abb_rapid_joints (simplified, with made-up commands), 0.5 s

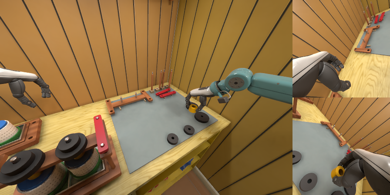R joints 120 71 -109 107 93 -50 5, 538 -313 134, 0 0 -100, 86 52 0, 31, tips 16 23 124, 21 68 125, 4 69 125. L joints 142 69 -113 105 90 -68 29, 540 351 255, 1 0 -100, -99 13 -1, 44, tips 15 -18 124, 21 -77 125, 4 -77 125. Torso joints 230. Base. Head -8 36. Camera 187 -12 479, 80 -11 -59, -14 -99 0
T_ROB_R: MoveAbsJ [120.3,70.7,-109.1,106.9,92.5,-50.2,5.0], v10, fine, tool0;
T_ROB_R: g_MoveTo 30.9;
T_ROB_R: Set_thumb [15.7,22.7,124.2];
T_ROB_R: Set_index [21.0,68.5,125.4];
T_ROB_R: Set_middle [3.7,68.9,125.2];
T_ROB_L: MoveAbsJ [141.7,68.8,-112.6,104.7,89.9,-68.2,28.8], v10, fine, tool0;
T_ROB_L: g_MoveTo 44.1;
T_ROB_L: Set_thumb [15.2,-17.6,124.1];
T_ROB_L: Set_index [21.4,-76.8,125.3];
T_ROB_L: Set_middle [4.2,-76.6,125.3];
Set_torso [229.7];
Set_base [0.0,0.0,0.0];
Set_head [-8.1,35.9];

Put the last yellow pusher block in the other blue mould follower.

T_ROB_R: MoveAbsJ [123.9,68.7,-107.4,109.6,86.9,-55.7,20.4], v80, fine, tool0;
T_ROB_R: g_MoveTo 16.1;
T_ROB_R: Set_thumb [16.0,30.9,123.2];
T_ROB_R: Set_index [20.8,63.5,124.7];
T_ROB_R: Set_middle [4.6,65.9,124.2];
T_ROB_L: g_MoveTo 44.4;
T_ROB_L: Set_thumb [15.3,-17.4,124.1];
T_ROB_L: Set_middle [4.2,-76.9,125.3];
Set_base [-0.1,0.3,0.0];
